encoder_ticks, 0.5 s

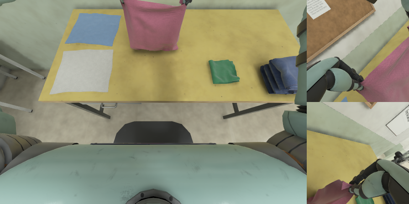R joints 121 33 -107 63 125 -109 143, 632 -128 1072, 0 -1 -100, 53 -85 1, 0, tips 14 35 104, 19 44 106, 3 36 102. L joints 94 62 -73 93 87 -51 61, 634 118 1072, 16 -27 -95, -93 29 -24, 0, tips 8 -41 104, 19 -40 105, 3 -46 107. Torso joints 230. Base. Head 0 63. Camera 126 1 1326, 32 0 -95, 0 -100 0
3427,2422,829,2770,3471,813,3673,0,14,35,104,19,44,106,3,36,102,3117,2753,1213,3108,3034,1470,2747,0,8,-41,104,19,-40,105,3,-46,107,230,0,0,2048,2047,2765

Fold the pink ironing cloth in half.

3440,2441,791,2927,3525,816,3816,0,17,68,84,15,19,92,4,31,98,3045,2829,1212,3281,2895,1483,2885,0,19,-75,83,14,-18,92,4,-30,98,230,0,0,2048,2047,2764
